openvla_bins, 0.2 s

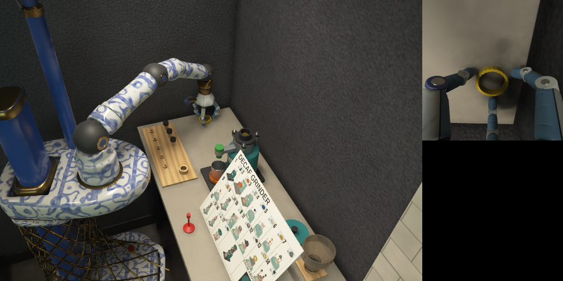R -29 -112 1820, -1 75 66, 16 -65 74, 73, tips 0 -45 147, 39 22 146, -38 22 147. Base. Camera 1957, 2 -74 -67

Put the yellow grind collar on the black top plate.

128 128 128 128 128 128 116 128 132 128 125 126 128 131 126 128 128 128 128
